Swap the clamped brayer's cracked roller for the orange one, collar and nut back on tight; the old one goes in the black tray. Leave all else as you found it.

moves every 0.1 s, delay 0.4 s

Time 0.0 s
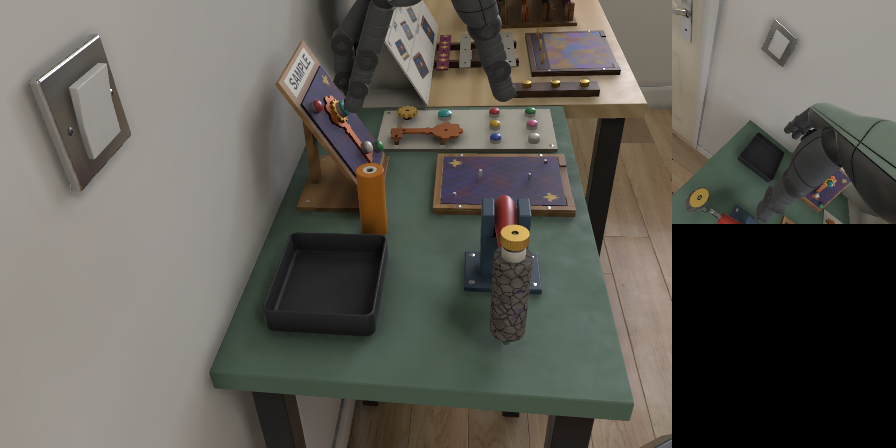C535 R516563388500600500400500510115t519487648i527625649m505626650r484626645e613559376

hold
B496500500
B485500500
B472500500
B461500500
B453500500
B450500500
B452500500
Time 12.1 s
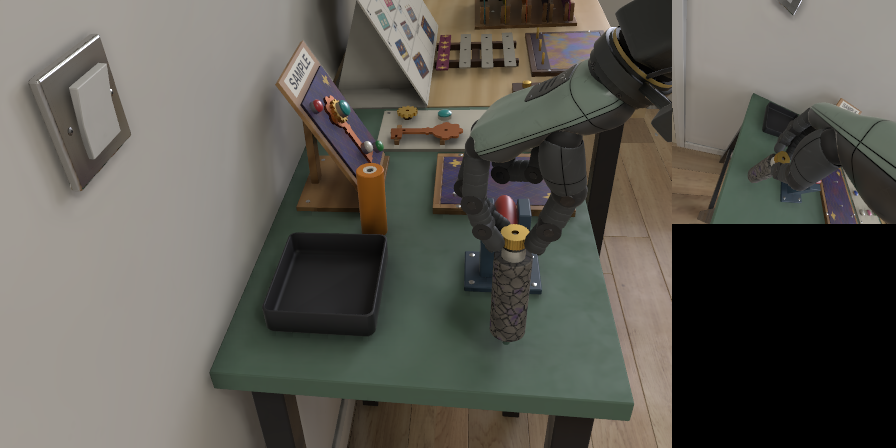C535 R534591367500600501408500538016t521539648i531573650m508574649r487549573e646558368

R500499502499468500500
R499499502499468500500t499514496i498493498r500501499
R499500501500466500500t499513496
R499500501500464500500
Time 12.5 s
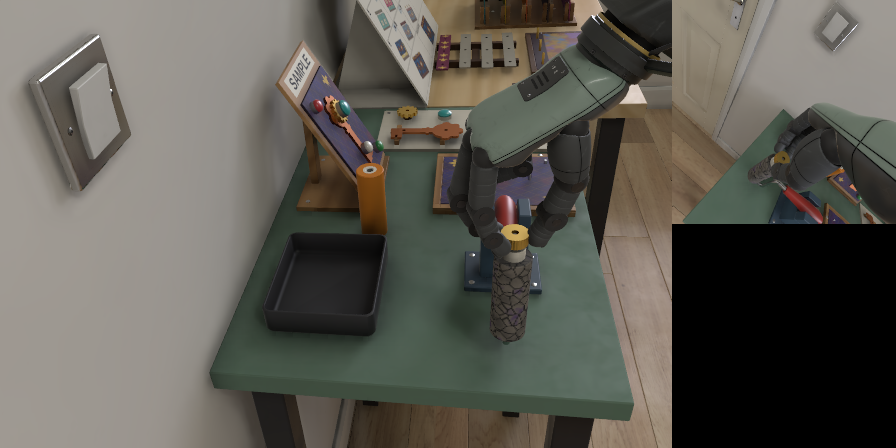C535 R534591368500600501400500491016t520538648i531572650m508574649r487550569e645558370

R498500502499463499500
R498500502499461499500
R498500501500459499500
R498499501500457499500t499506498i499496499m500497499
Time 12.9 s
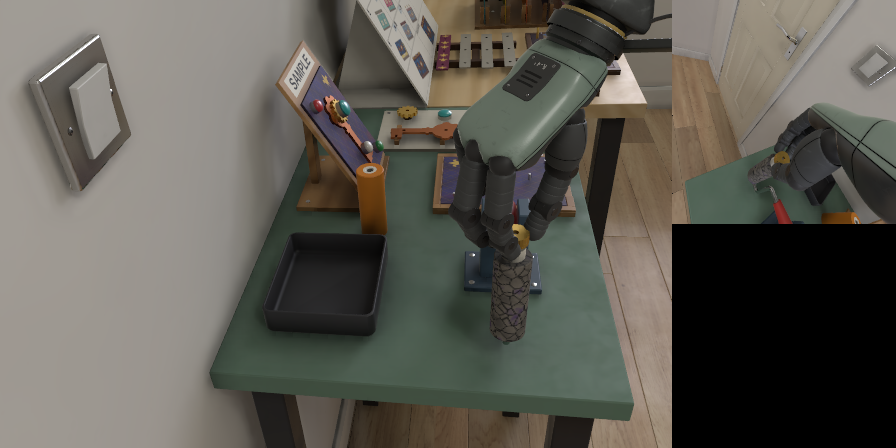C535 R534591368499600501414500450016t520538648i531573650m507575649r487551567e640557373

R498499501500456499500t500499500i500499500m500499500
R498499500499461499500i500501500m500501500
R498499500499478499500
R499499501500493499500t499500500i500501500m500502500
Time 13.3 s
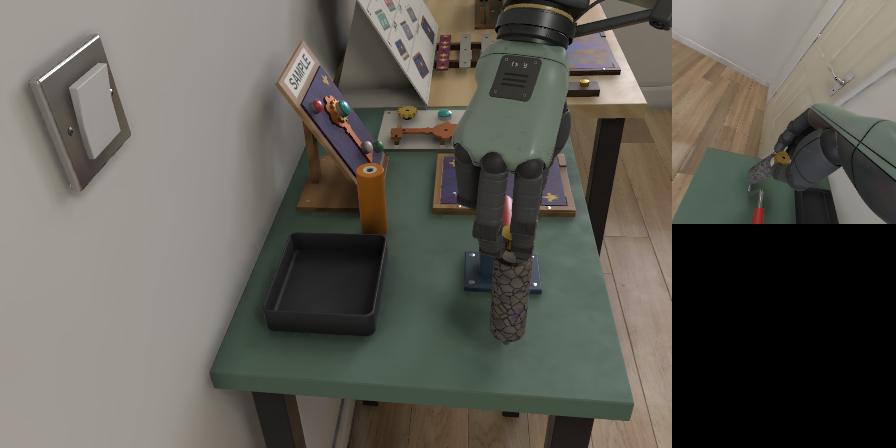C535 R534591368499600500464500407017t520538648i531573650m507574649r487552567e620549379

Rt499500500i500501500m500502500
Rt499499500
R500500500500506500500i499501499
R500501500500523500500
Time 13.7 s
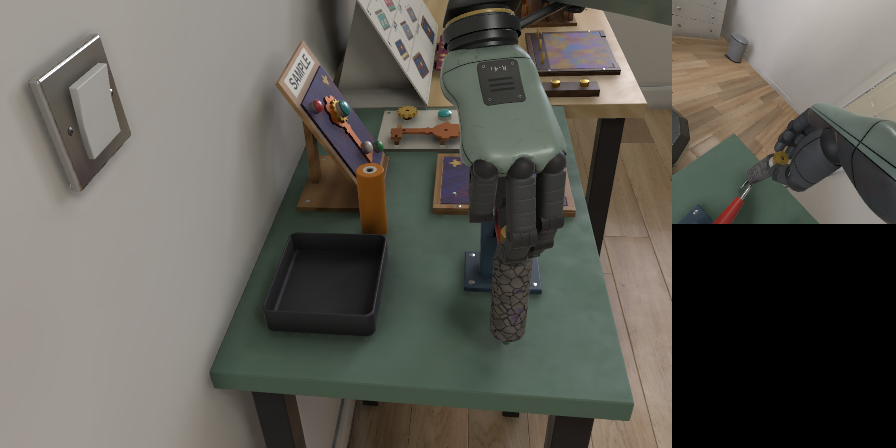C535 R533591368500600500507500400020t521536649i531575650m507575649r487552567e609543381

R501501500500537500500
R503500500500542500500
R502499499500543500500i500499500
R501500499500542501500
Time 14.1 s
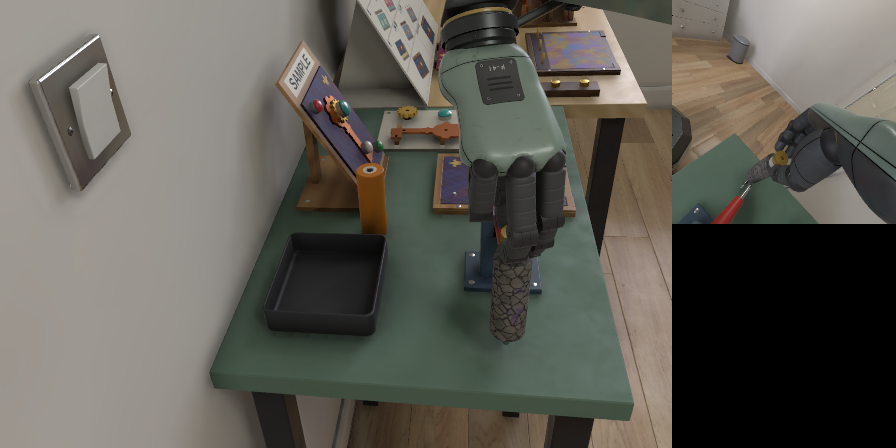C535 R533591368500600500499500400023t520535649i531577650m507577649r487552567e613545381

R500501499500539501500i501500500r500499501
R501500500500537501500i500501500r500498505
R501500500500535501500r500498505
R501500499501532500500m500501500r500499505
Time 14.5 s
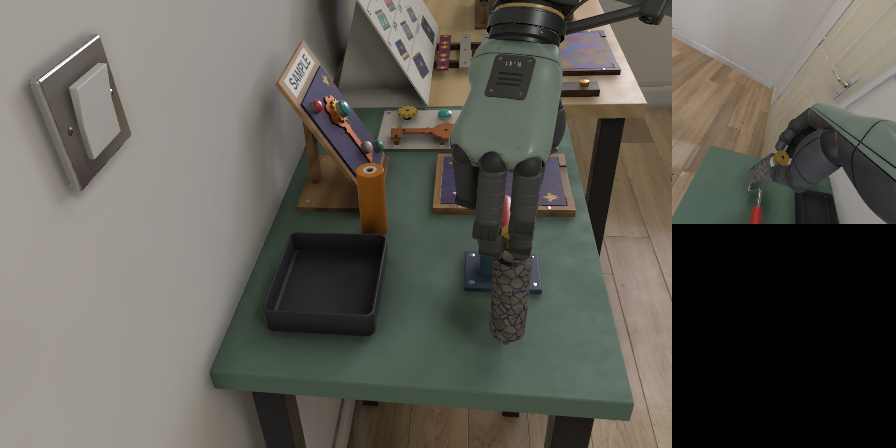C535 R534591368501600500440500420023t520535649i530577650m507577649r487552567e631554376

R500500499501531500500t500499500r500499505
R500501499501532501500r500499505
R500501499501531500500m501500500r500499504
R500500499500531500500r500500503
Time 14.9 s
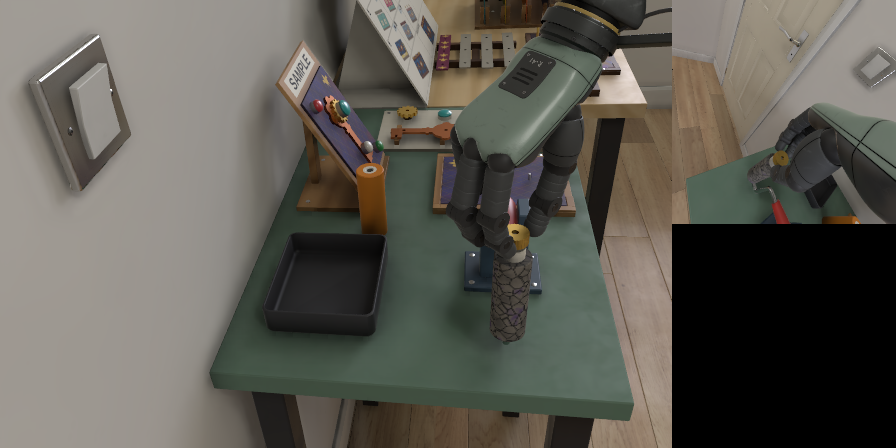C535 R534591368500600499407500464023t520535649i530578650m507577649r487549572e643558372

R500500499500531500500
R500501499501531500500
R500500499501532500500r500500501
R500500499501533499500
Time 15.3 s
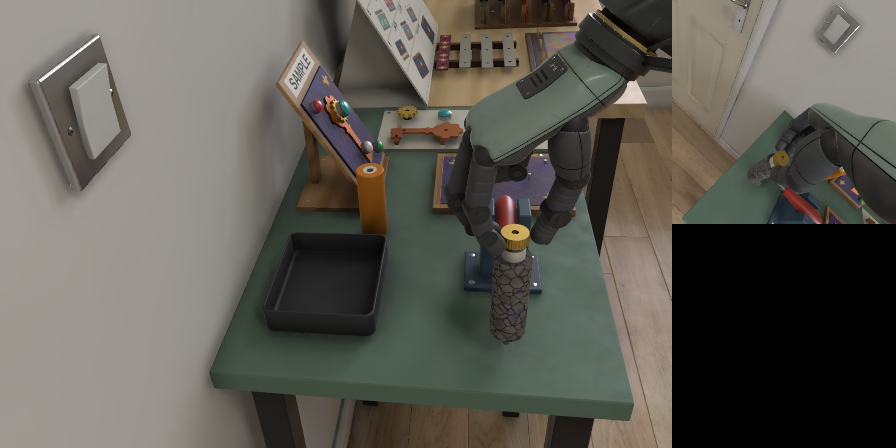C535 R534591368500600500401500512025t520534649i530578650m508578649r487548578e647558369

R499500499501535499500
R499501499500537499500
R499501499500539499500t500503500i500498500m500498500
R499500499501540499500t500505500i500496500m500496500
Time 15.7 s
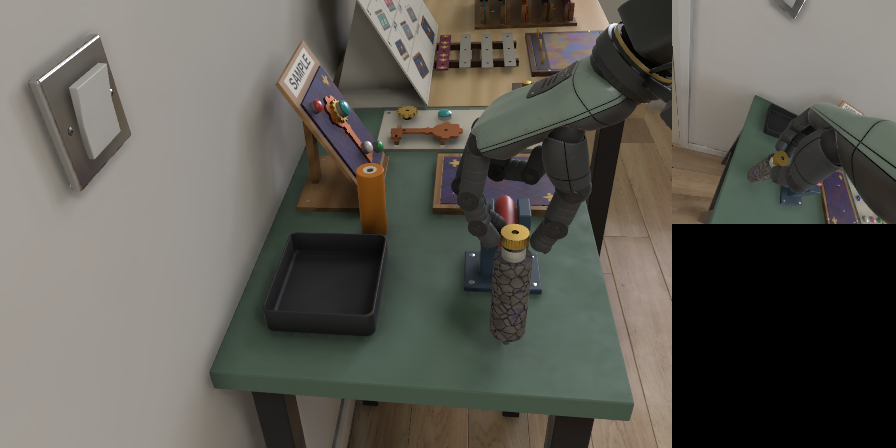C535 R534591368499600499418500558025t520534649i530578650m508578649r487548579e642557365

R500499500501535499500m500496500
R500499500500506499500t500502499i501500500m499500500
R500500500500474498500t501510497i500497499m499496498r500500498
R502500500500461499500t502517495i499494498m499493497r500500496
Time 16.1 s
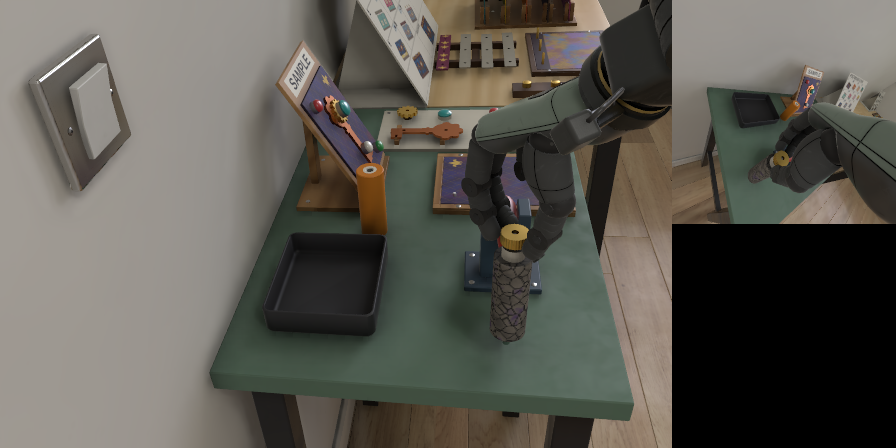C535 R534591368499600500463500593022t520535649i530577650m508577649r487548580e629553360

R502499501500461500500t501519494i499493497m500492496
R501499501500462500500i498491497m500491496r500500496
R500499501500464500500m500491497r500500497
R501499501500466501500r500500497
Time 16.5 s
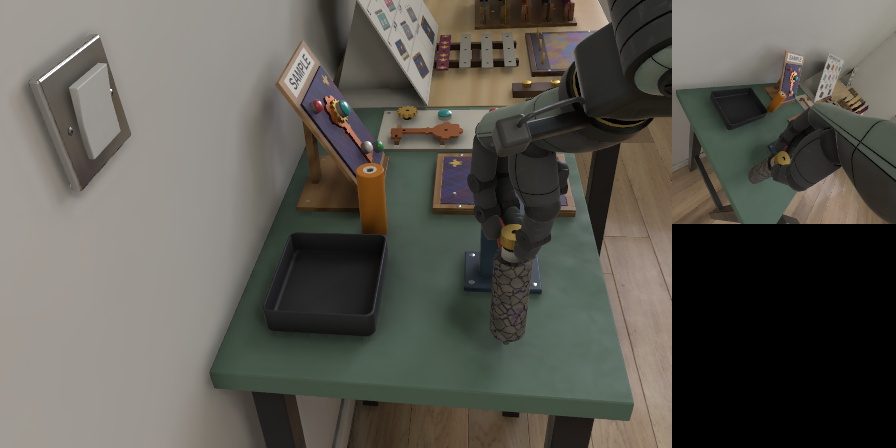C535 R533591367500600500466500594019t520537648i531575650m508576649r487548579e630553360

R501499502499466501500t499517495r500501497
R500499502499467501500
R500499501500468501500r500501497
R500499501500468500500
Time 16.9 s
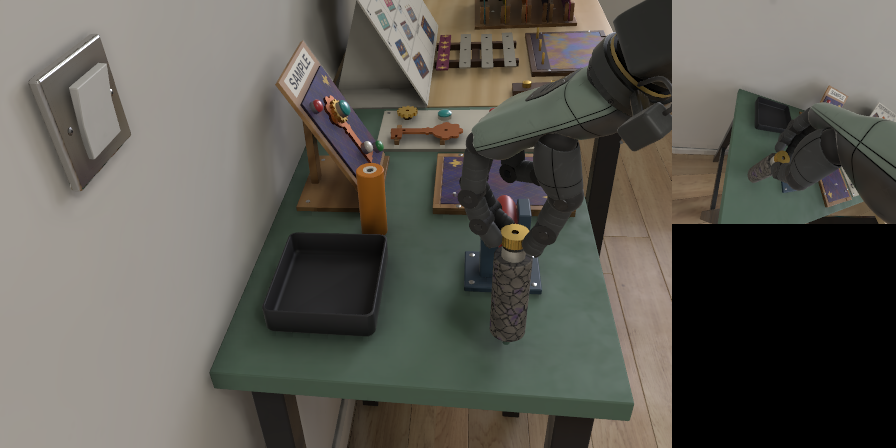C535 R534591367501600501416500554016t521539648i530574649m508574649r487549574e644558366

R500499501499468500500t498517494r500501497
R500499502499468500500
R499500502500468500500
R499499501500467500500t498516495i499492498r500501499
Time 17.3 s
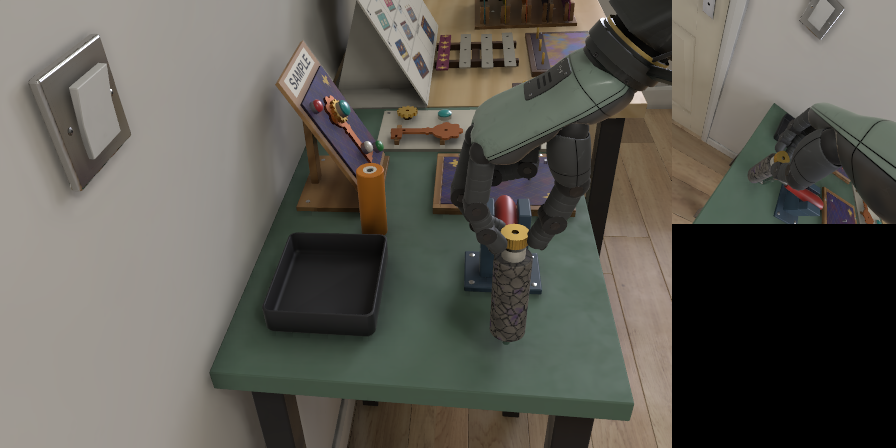C535 R534591368500600501400500507016t521539648i530574649m508574649r487550570e647558369

R499499501499465500500
R499500502499464500500
R499499501499461499500
R499499501500459499500
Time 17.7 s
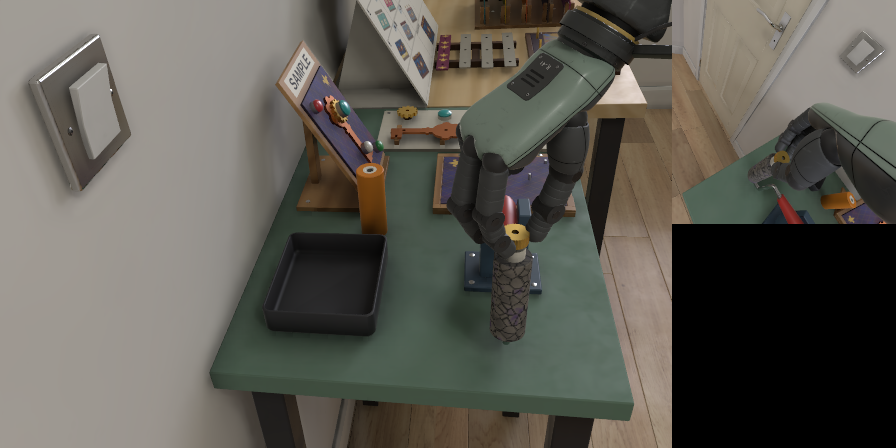C535 R534591368500600501409500460016t521539648i530574649m508574649r487551568e640557373

R498500501500457499500t499511497i499495499m500495498
R498499501499456499500t500503500i500499500m500499500
R498499500499460499500t500499500i500501500m500501500
R499500500500489500500
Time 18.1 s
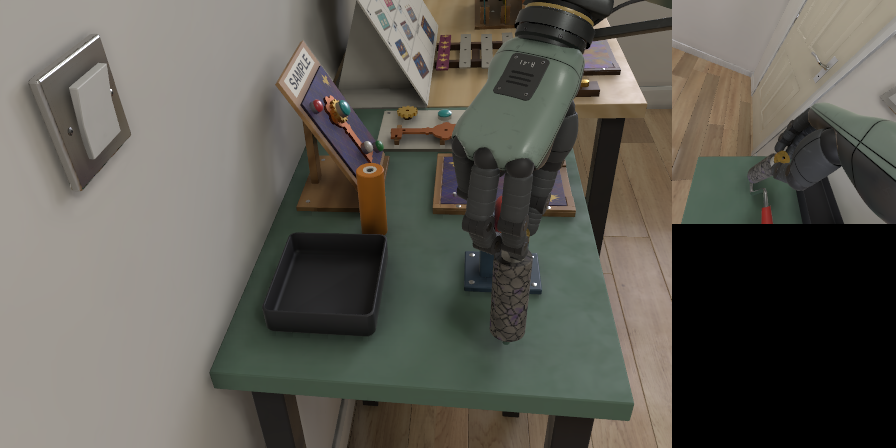C535 R534591368500600500445500416016t520539648i530574649m508574650r487551567e626552378

R500500500500524500500i500501500m500501500
R502499500500540500500t499500500i500501500m500502500
R502499500499543500500t500499500m500502500
R501500499499542500500
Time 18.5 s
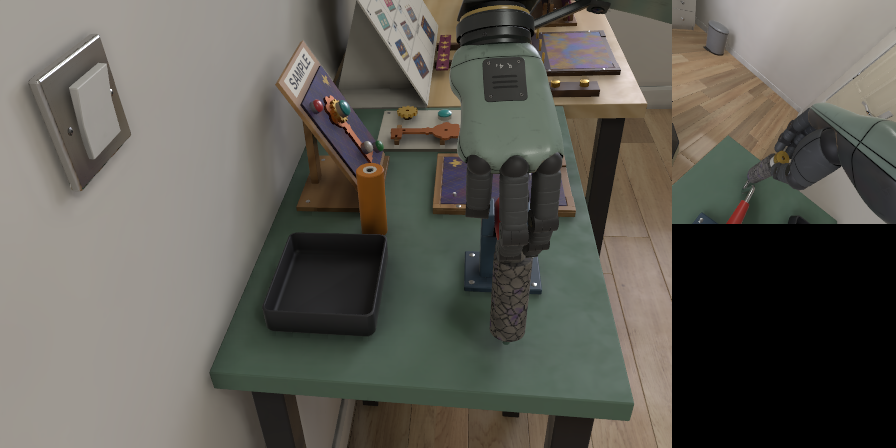C535 R533591368500600500499500400020t521537649i531575650m508575650r487551567e613545380

R500500499500539500500
R500500499501537500500r500500501
R500500499501536501500t500499500r500498504
R501500499500534501500
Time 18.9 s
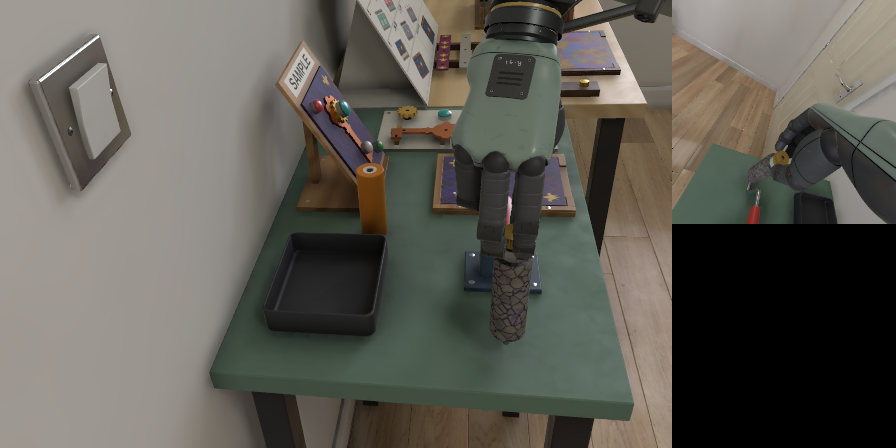C535 R534591368500600500443500418022t520536649i531577650m508577650r487551567e630554377

R501500499500532501500
R500501499501531500500i500501500r500499504
R499501499501531500500
R499500499501531500500
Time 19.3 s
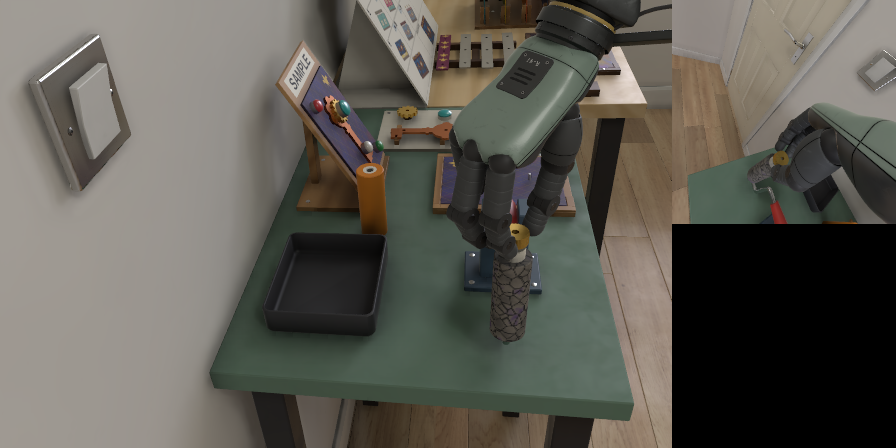C535 R534591368500600500408500461023t520535649i531577650m508577650r487550570e642558372

R500500499501532500500r500500503
R500500500500532500500r500500504
R500501500500532500500t500499500m500501500r500500504
R500501499501533500500
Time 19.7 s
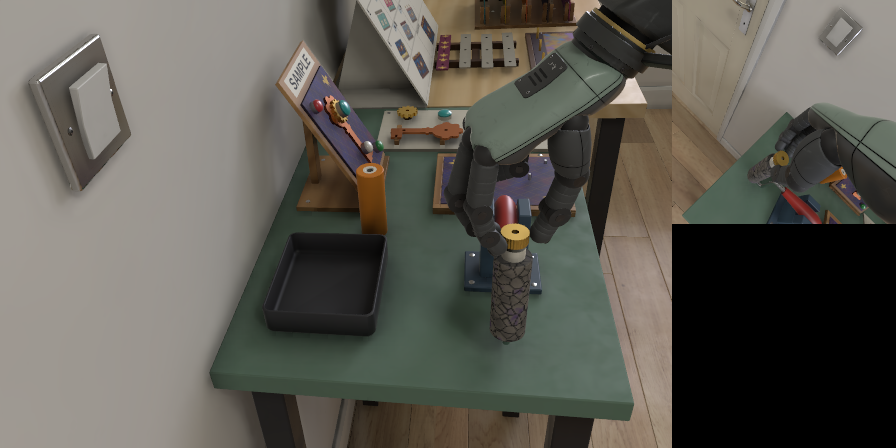C535 R534591368500600500400500509024t520535649i531578650m508578650r487549574e647558369

R499500499501535499500
R499500499500536499500r500500501
R499500499500538499500t500502500i500498500m500498500
R499500499500540499500t500505500i500495500m500495500
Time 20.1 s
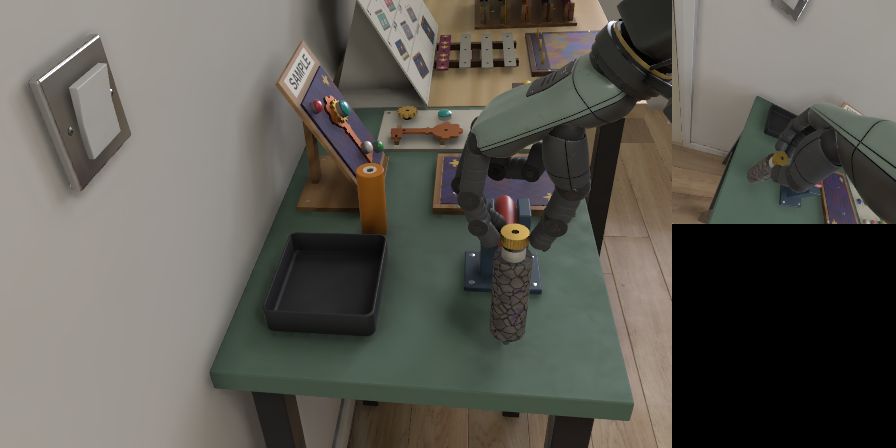C535 R534591368499600499417500556024t520534649i531578650m508578650r487549578e643558366

R499500499500539498500
R500500499501513498500t500501500i500500499m501500500
R500500500501479499500t502507498i499498499m500498499r500500499
R502500500500462499500t502514496i499495498m500494497r500500496
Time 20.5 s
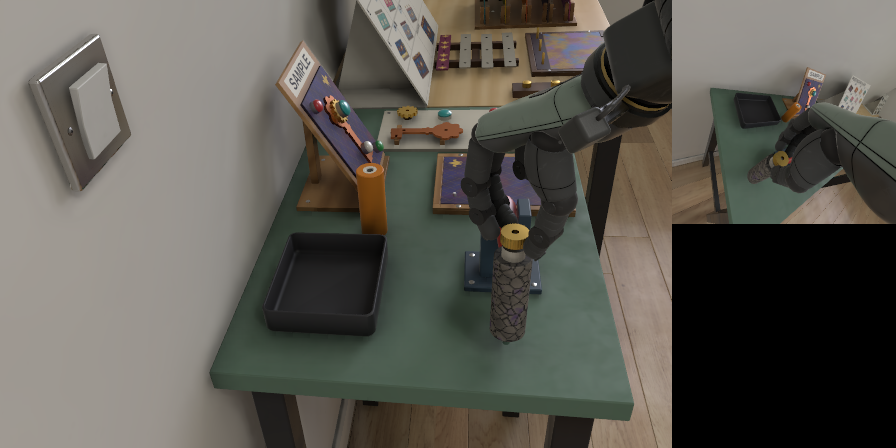C535 R534591368499600499461500592023t520535649i531577650m508577650r487549579e630553360

R502499501500460499500t502518494i499492498m499491496
R501500501500461500500i499491497r500500496
R501500501499463500500t499517494i498490497m500491496r500500497
R501499501499466500500r500500497
